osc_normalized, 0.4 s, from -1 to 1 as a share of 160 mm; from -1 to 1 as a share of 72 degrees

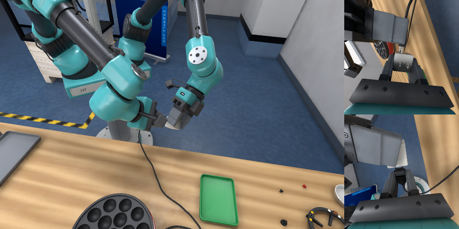R 665 22 137, 1 71 -71, 60 -57 -56, 22. L 715 62 156, 21 -69 -70, 1 71 -70, 35. Camera 1034 -163 565, -60 39 -69, 50 86 5

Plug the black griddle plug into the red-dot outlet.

[0.059, 0.030, 0.035, 0.000, 0.000, 0.000, 0.70, 0.000, 0.000, 0.000, 0.000, 0.000, 0.000, 0.45]
